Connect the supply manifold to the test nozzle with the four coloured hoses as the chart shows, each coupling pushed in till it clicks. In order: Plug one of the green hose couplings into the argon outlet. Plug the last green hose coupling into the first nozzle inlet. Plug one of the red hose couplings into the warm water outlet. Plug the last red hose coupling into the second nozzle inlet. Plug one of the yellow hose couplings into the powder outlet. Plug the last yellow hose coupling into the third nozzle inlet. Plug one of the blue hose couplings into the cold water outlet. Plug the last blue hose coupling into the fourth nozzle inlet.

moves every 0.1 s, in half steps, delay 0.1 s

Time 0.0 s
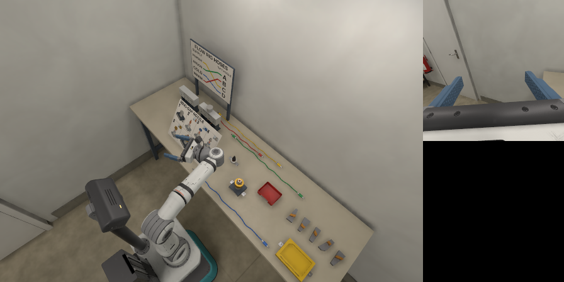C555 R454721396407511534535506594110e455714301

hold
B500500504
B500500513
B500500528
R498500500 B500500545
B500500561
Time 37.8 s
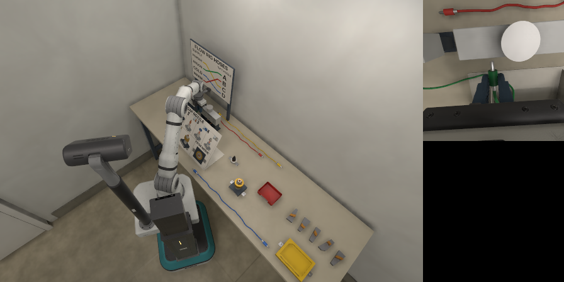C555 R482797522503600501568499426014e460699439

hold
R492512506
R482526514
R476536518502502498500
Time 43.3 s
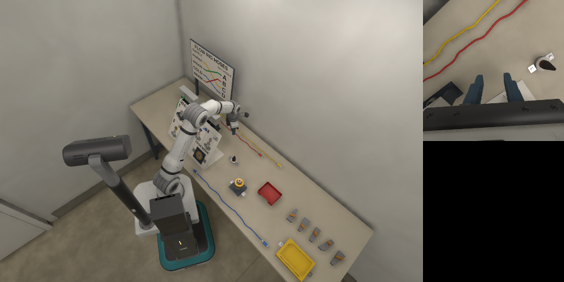C555 R543804479508600495512494401035e486697422

R621530445500568484500
R619536447500566484500
R609546447500562486500
R599554449500556488500
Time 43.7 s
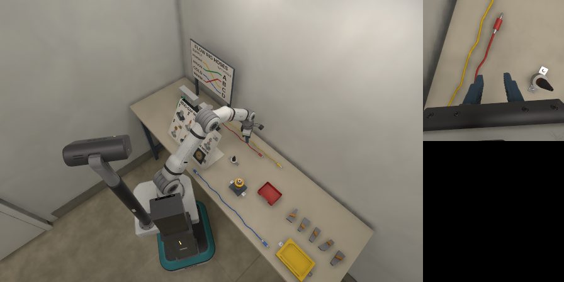C555 R569811467514598489461496408035e500705421

R580556455500546490500
R560556465498536492500
R540546476498526494500
R526532484500516496500
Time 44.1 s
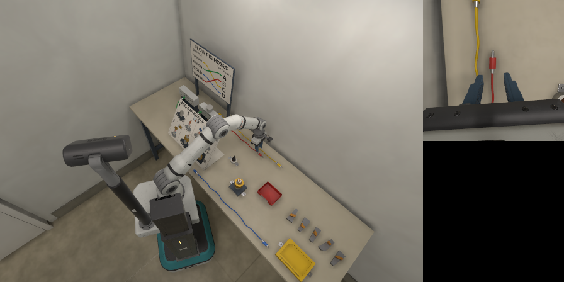C555 R587823456516597484431499427035e512717421

R514516490500508498500
hold
hold
hold
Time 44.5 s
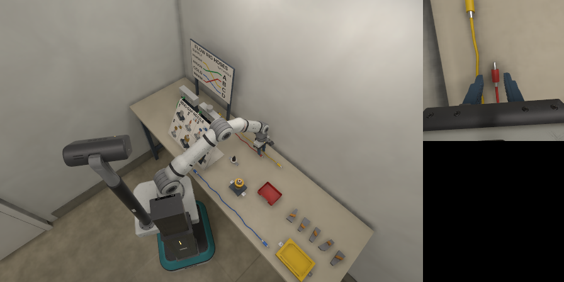C555 R591828454516597482426500433035e515721421

hold
R498512498
R496526496
R496530496500498500500
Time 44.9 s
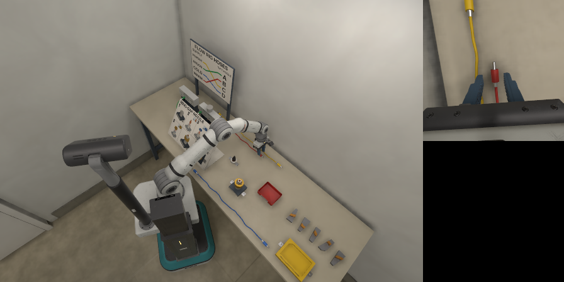C555 R590829454516597482426500433035e515721421

R498526498
R498522498
R500520500
R500512500
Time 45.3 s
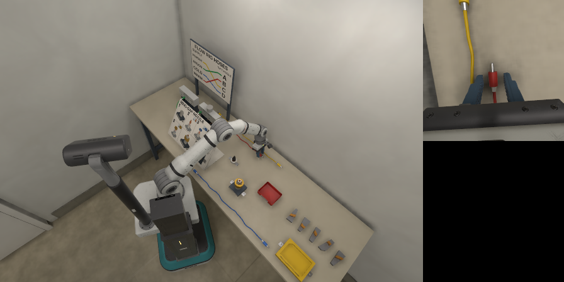C555 R590835453516597482426500432035e516724422

hold
hold
R500502500500500500465
hold
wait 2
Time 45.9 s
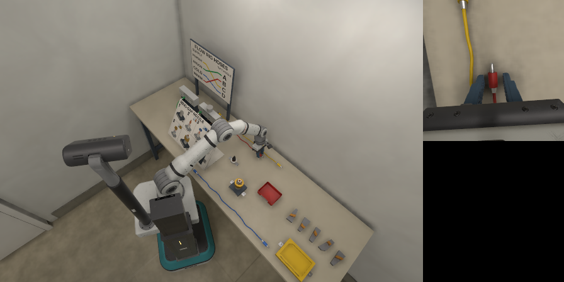C555 R590836453516597482426500432027e517725422

hold
hold
hold
hold
R498478500498498498500
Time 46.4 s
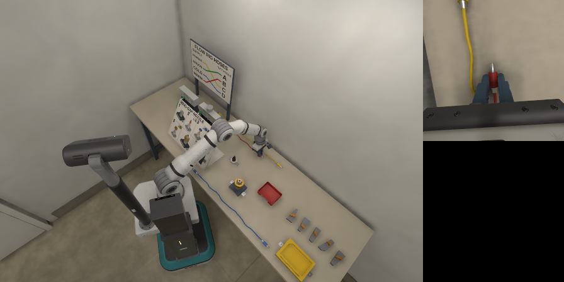C555 R590836453516597482426500432014e517725422

R496448502498494494500
R492412504494486488500
R490388504490476482500
R486374506486466478500
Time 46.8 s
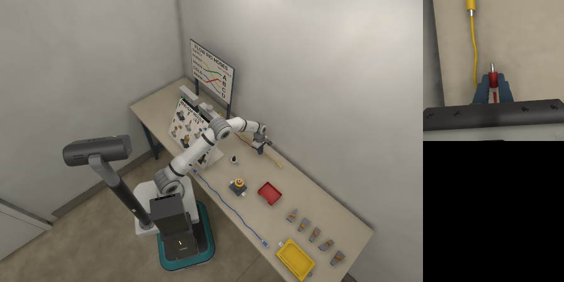C555 R589825454522596481430502428014e512717421

R484368506484462474500
R482366508482462472500
R482366510482462472500
R482366512482462470500
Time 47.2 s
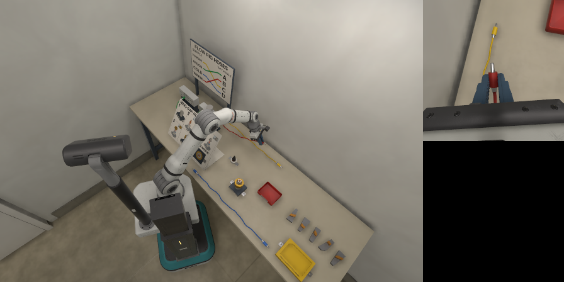C555 R586797455545587480453504412014e496699416

R482364510484464470500
R486364508488468470500
R488364506490474470500
R490366504494480476500
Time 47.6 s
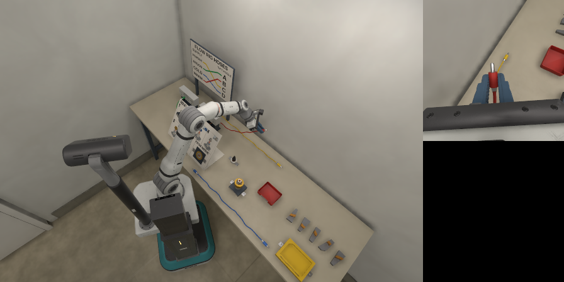C555 R582767458568572486479501402014e480686408

R490366504498484484500
R494364502498484488500
R496364502498484488500
R500364500500484486500
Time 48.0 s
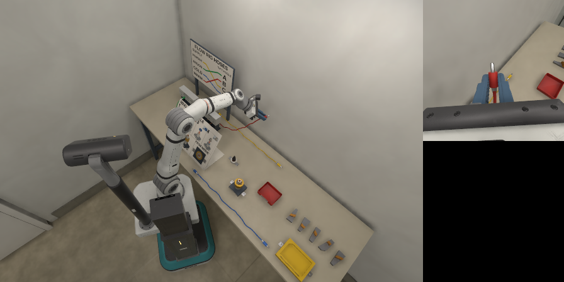C555 R580737458579561495494499400014e468680398

R502364498502482486500
R502364498502482486500
R496366502502484486500
R484374516502482488500
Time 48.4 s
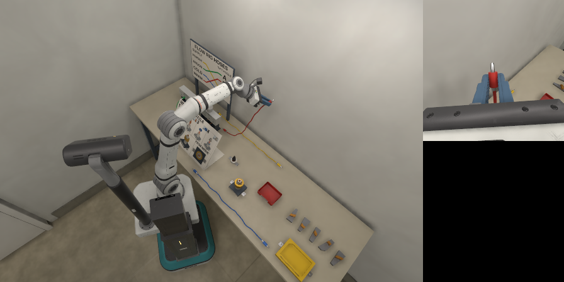C555 R580707458585553506507500400014e462677391

R468390530504478490500
R437452551502474496500
R409516571496470504500
R397546579496474506500
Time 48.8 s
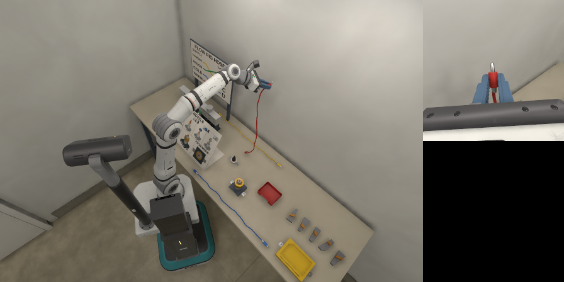C555 R572686465586547520522501403014e457675388

R397550577498480506500
R397552575498484504500
R397552577500484504500
R399552579500484504500
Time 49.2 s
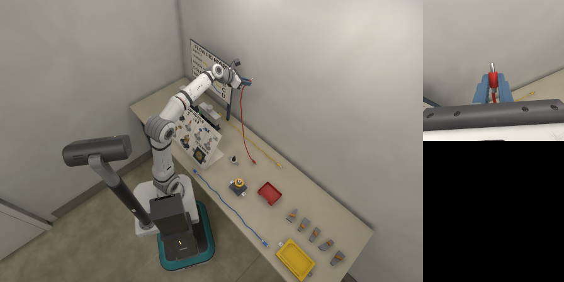C555 R550696482580551532538499407014e451674385

R399550577500484502500
R399550577502482502500
R397552577502482502500
R401554575500484502500
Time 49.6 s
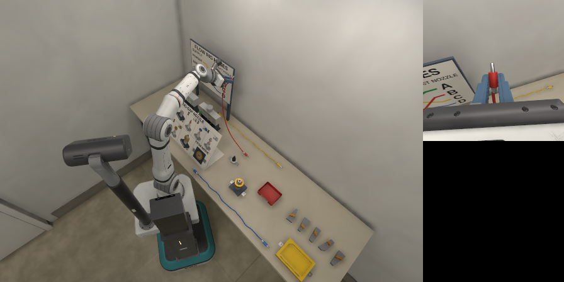C555 R527707499575551542549500413014e449675387

R403558575498484502500
R405566575496484504500
R409570575494484506500
R413576573492486510500
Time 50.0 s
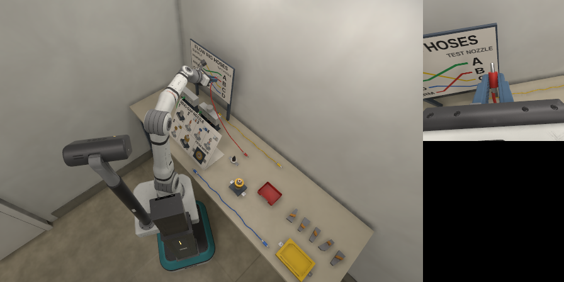C555 R506720515568553550559500419014e448676395

R417582571490490514500
R423588569490492516500
R427596565488494516500
R433604559482496520500
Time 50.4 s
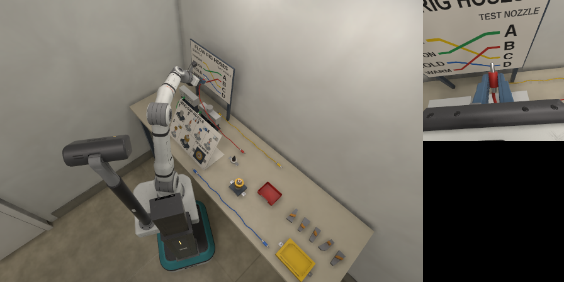C555 R488738531559563551565500424014e446681411

R437610551472500526500
R444616539462502538500
R444620531458500548500
R446618525462498548500
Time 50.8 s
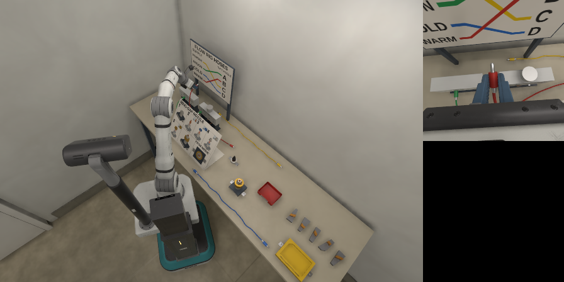C555 R474762543544582536565498424014e445691431

R448614521470496540500
R456600516482498526500
R464582514490500516500
R474560510494500510500
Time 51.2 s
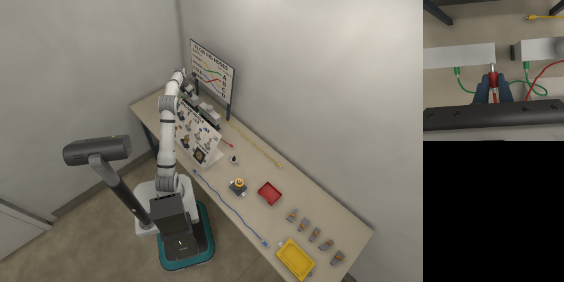C555 R463787548518597515567499426014e447707448

R484542506494500506500
R492520502
hold
hold
